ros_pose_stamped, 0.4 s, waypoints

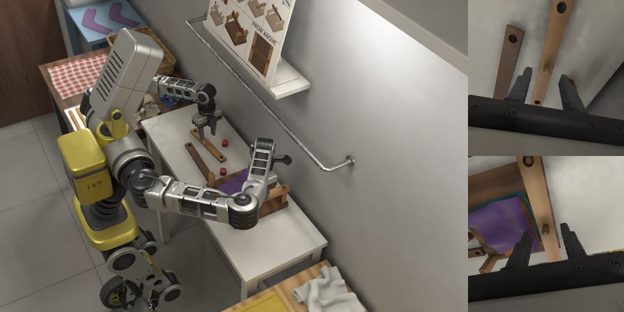R 445 -239 128, 0 0 -100, -2 -100 0, 46. L 447 169 64, 0 0 -100, 99 12 0, 44. Base. Camera -246 -1232 1485, 36 61 -70, 87 -49 1
right_pose: {position: {x: 0.4452, y: -0.2387, z: 0.1278}, orientation: {x: -1.000, y: 0.010, z: -0.002, w: 0.002}}
right_gripper: {position: 0.0461}
left_pose: {position: {x: 0.4474, y: 0.1689, z: 0.0640}, orientation: {x: 0.664, y: 0.748, z: 0.000, w: 0.000}}
left_gripper: {position: 0.0443}
base: {forward: 0.0000, left: 0.0000, turn_left: 0.000}

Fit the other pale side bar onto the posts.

right_pose: {position: {x: 0.4443, y: -0.2457, z: 0.1486}, orientation: {x: -1.000, y: 0.006, z: 0.000, w: -0.002}}
left_pose: {position: {x: 0.4475, y: 0.1690, z: 0.0460}, orientation: {x: 0.663, y: 0.748, z: 0.000, w: 0.000}}
